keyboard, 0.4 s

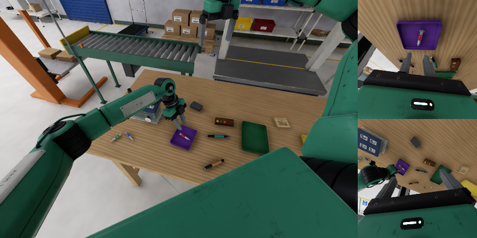R 138 229 578, 0 100 0, 92 0 38, 110. L 14 554 414, 35 90 -26, 59 0 81, 30. Camera 662, 0 78 63, 100 0 0

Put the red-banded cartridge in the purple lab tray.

esc
